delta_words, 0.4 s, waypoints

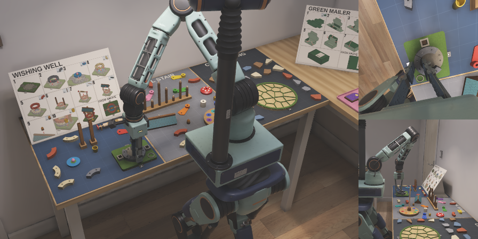R -162 1119 1197, 0 100 0, -48 0 88, 25. Base. Camera 1957, 0 62 78, 100 0 0

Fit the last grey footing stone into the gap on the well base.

R left 1 up 10 close 1 B500500500
